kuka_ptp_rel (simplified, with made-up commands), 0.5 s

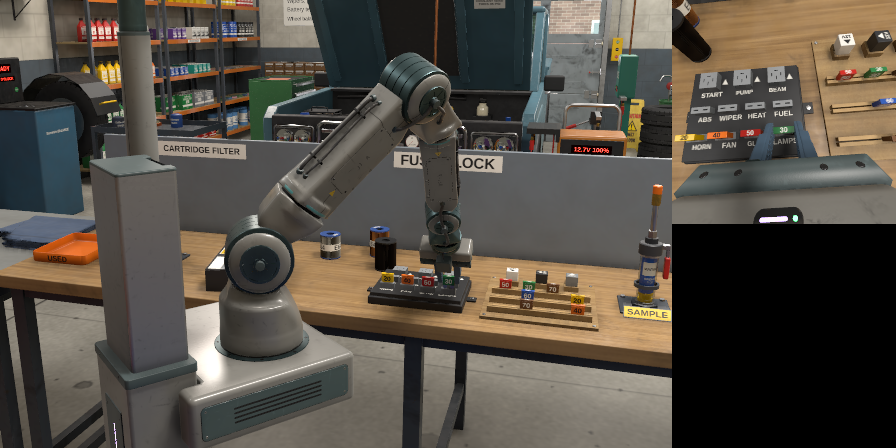R joints 26 40 37 118 36 -1 103, 598 106 64, 45 36 -82, 63 -78 0, 28. Torso joints 544. Base. Camera -470 -1030 615, 54 80 -27, 83 -56 0

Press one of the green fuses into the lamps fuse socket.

PTP_REL {A1 0.32, A2 2.30, A3 0.60, A4 -0.18, A5 -0.47, A6 -1.83, A7 -0.71}
GRIP(0.0)
